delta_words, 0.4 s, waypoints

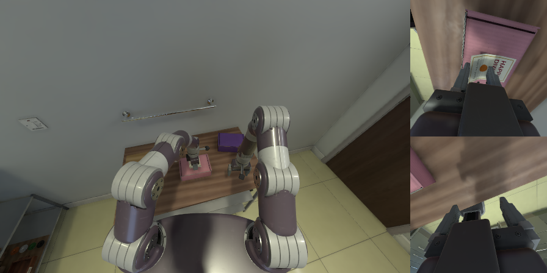R 193 764 390, 0 100 1, 100 0 0, 94. L -67 801 465, 1 100 -4, -22 4 97, 40. Base. Head 0 48. Camera 904, 0 75 67, 100 0 0

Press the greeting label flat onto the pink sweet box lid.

R right 0 L down 2 tipnear 2 B500500500
